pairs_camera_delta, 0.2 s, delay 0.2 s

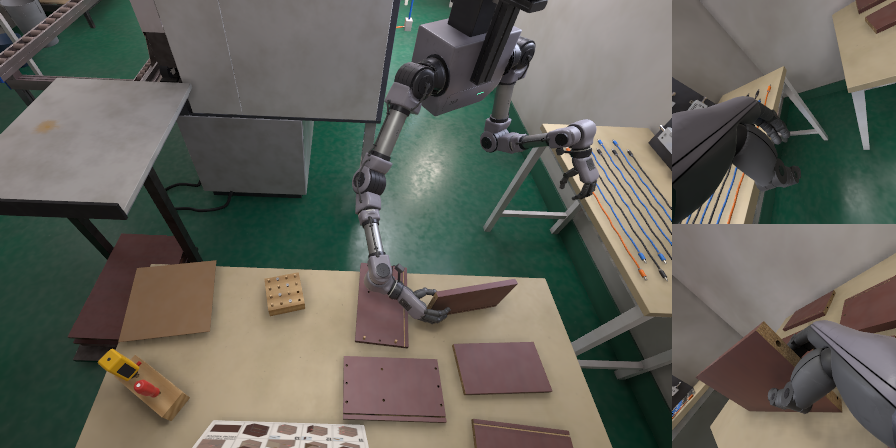R 339 252 1081, 95 1 30, 18 78 -59, 40, tips 15 20 124, 23 74 125, 5 75 125, -13 75 122, -34 75 109. L 879 -123 1271, -4 61 79, -49 -70 52, 44, tips 15 -17 124, 23 -76 125, 5 -76 125, -13 -76 122, -34 -77 110. Base. Camera 1855, 3 -61 -79

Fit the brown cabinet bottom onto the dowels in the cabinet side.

R: position x=+0 y=+0 z=+0 grip=-11 thumb thumb_x=+0 thumb_y=+5 thumb_z=+0 index index_x=+0 index_y=-7 index_z=+0 middle middle_x=+0 middle_y=-7 middle_z=+0 ring ring_x=+0 ring_y=-7 ring_z=+0 little little_x=+1 little_y=-7 little_z=+0 | L: position x=+0 y=+0 z=+0 rotation rx=-0.1 ry=-0.1 rz=-0.1 grip=+1 thumb thumb_x=+0 thumb_y=-1 thumb_z=+0 index index_x=+0 index_y=-1 index_z=+0 middle middle_x=+0 middle_y=-1 middle_z=+0 ring ring_x=+0 ring_y=+0 ring_z=+0 little little_x=+0 little_y=+1 little_z=+0 | base forward=+0 left=+0 turn_left=+0.0
